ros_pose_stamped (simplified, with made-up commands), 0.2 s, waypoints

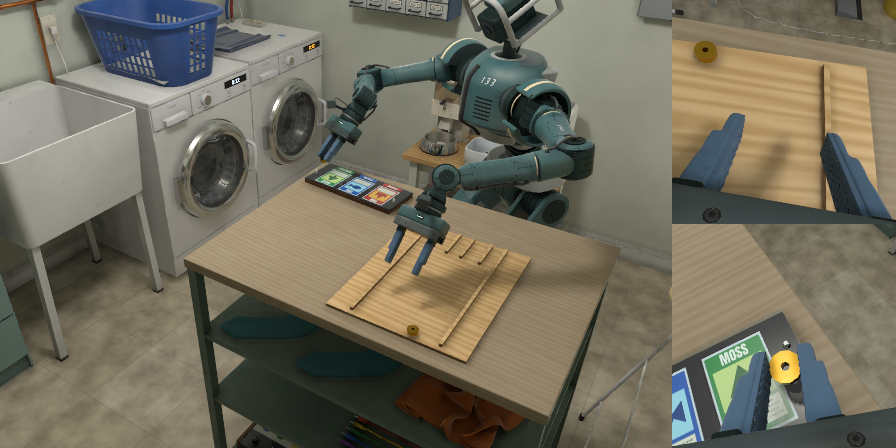R 576 -48 70, 66 22 -71, 33 -94 1, 22. L 573 549 86, 57 36 -74, 55 -83 2, 60. Base. Camera 1042 1543 875, -25 -81 -53, -95 30 1
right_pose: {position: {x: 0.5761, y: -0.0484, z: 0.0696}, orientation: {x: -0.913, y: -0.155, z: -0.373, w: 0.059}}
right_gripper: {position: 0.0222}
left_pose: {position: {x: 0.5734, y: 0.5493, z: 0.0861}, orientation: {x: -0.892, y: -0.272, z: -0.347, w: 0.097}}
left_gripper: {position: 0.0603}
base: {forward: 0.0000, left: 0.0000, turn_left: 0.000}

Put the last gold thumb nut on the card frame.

right_pose: {position: {x: 0.5761, y: -0.0489, z: 0.0695}, orientation: {x: -0.914, y: -0.148, z: -0.372, w: 0.057}}
right_gripper: {position: 0.0131}
left_pose: {position: {x: 0.5903, y: 0.6539, z: 0.0759}, orientation: {x: -0.890, y: -0.274, z: -0.349, w: 0.100}}
